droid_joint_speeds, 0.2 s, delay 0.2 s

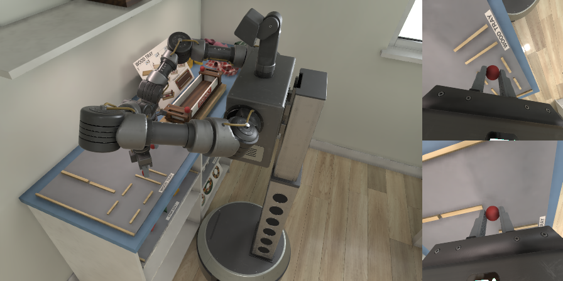R joints 101 -14 -117 81 -62 15 100, 484 73 66, 0 1 -100, -100 7 0, 27. L joints 114 37 -125 131 -63 2 -141, 412 263 112, 0 0 -100, -65 76 0, 27. Torso joints 724. Base. Camera -42 891 948, 22 -71 -67, -95 -32 3

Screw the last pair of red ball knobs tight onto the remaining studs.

[0.00, 0.00, 0.00, 0.02, 0.00, -0.01, 0.01, 1.00, 0.00, 0.00, 0.00, 0.01, 0.00, 0.00, 0.01, 1.00, 0.000, 0.000, 0.000, 0.00]
